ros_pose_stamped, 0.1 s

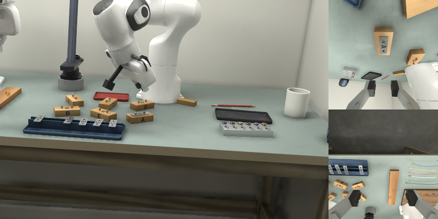R 534 -120 246, 0 0 -100, 0 -100 0, 80. L 337 293 117, -26 42 -87, -85 -53 0, 27. Camera 1575 333 438, -95 3 -30, 1 100 7
right_pose: {position: {x: 0.5336, y: -0.1202, z: 0.2457}, orientation: {x: -1.000, y: 0.000, z: 0.000, w: 0.000}}
right_gripper: {position: 0.0800}
left_pose: {position: {x: 0.3368, y: 0.2925, z: 0.1173}, orientation: {x: -0.846, y: 0.470, z: 0.221, w: 0.125}}
left_gripper: {position: 0.0266}

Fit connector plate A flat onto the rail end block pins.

right_pose: {position: {x: 0.5335, y: -0.1200, z: 0.2457}, orientation: {x: -1.000, y: 0.000, z: 0.000, w: 0.000}}
left_pose: {position: {x: 0.3357, y: 0.2926, z: 0.1293}, orientation: {x: -0.846, y: 0.468, z: 0.224, w: 0.125}}
